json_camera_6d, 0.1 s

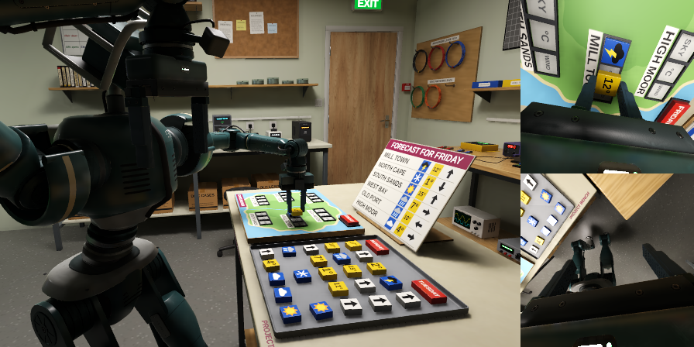R -116 -31 459, 2 98 22, -40 21 -89, 110. L 124 121 1143, 2 98 21, 99 -5 14, 35. Base. Camera 433, -2 -98 -22
{"right": {"position": [-0.116, -0.031, 0.459], "rotation": [0.916, 0.067, -0.396, -0.401, 0.208, -0.892], "gripper": 0.110}, "left": {"position": [0.124, 0.121, 1.143], "rotation": [-0.153, -0.207, 0.966, 0.988, -0.054, 0.145], "gripper": 0.035}, "base": [0.000, 0.000, 0.000]}

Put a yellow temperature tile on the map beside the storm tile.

{"right": {"position": [-0.116, -0.031, 0.459], "rotation": [0.916, 0.068, -0.396, -0.401, 0.208, -0.892], "gripper": 0.110}, "left": {"position": [0.124, 0.126, 1.147], "rotation": [-0.152, -0.210, 0.966, 0.988, -0.055, 0.144], "gripper": 0.027}, "base": [0.000, 0.000, 0.000]}
